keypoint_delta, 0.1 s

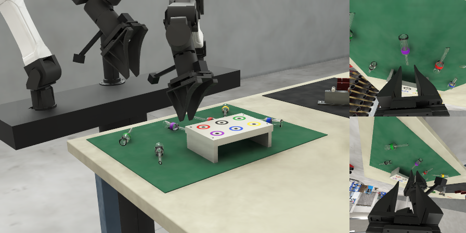R -120 209 1033, 60 72 -35, 43 8 90, 44. L 12 316 1003, 19 89 -41, 67 19 72, 32. Camera 359, -1 30 95, 100 5 0

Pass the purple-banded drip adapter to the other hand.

R500500500 L499503499500501499500500499
